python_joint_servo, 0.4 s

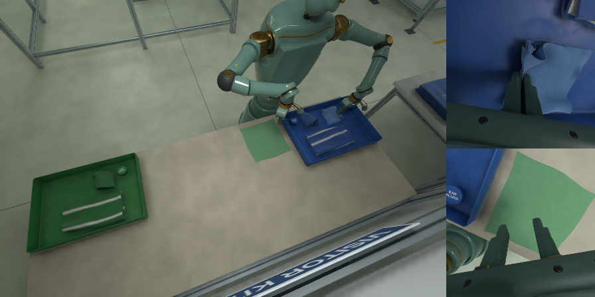R joints 100 58 -99 128 111 -92 59, 397 -212 192, 10 9 -99, 64 -77 0, 36. L joints 74 67 -100 111 97 -66 61, 382 297 26, -1 -22 -98, -1 -98 22, 3. Torso joints 343. Base. Camera 877 -772 1094, -41 19 -89, 35 94 4
right.servo_j([1.750, 1.006, -1.732, 2.239, 1.940, -1.612, 1.029])
right.gripper.move(0.036)
left.servo_j([1.286, 1.176, -1.741, 1.938, 1.696, -1.147, 1.067])
left.gripper.move(0.003)
torso.move(0.343)
base.move(0.000, 0.000, 0.000)

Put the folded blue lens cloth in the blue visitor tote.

left.servo_j([1.288, 1.172, -1.746, 1.948, 1.666, -1.160, 1.101])
left.gripper.move(0.017)
